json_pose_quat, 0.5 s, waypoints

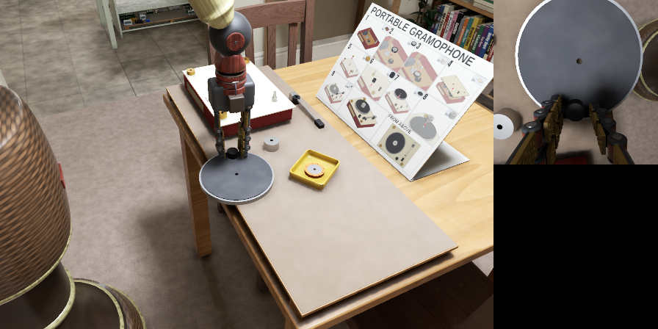R 576 -73 66, -1 0 -100, -99 14 1, 37. Base. Camera 294 -766 658, 32 69 -65, 91 -42 0
{"arm": {"position": [0.576, -0.073, 0.066], "rotation": [0.001, 0.656, -0.755, -0.004], "gripper": 0.037}, "base": [0.000, 0.000, 0.000]}

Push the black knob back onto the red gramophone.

{"arm": {"gripper": 0.016}}
